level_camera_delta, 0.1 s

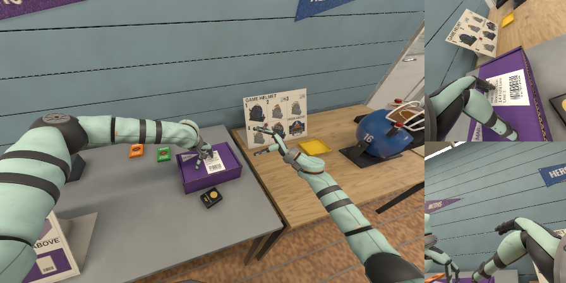R 161 394 437, -94 24 23, 4 -62 79, 81, tips 13 -10 103, 18 88 105, 3 89 105. L -42 495 426, -10 99 -13, -56 -16 -81, 81, tips 13 11 103, 18 -88 105, -3 -99 102. Base. Head 9 35. Camera 599, -1 67 74, 100 2 0

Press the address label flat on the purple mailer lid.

R501501501t500500500i500501500m500500500 L506509485495501502497t500500500i500499500m509509504 B500500500
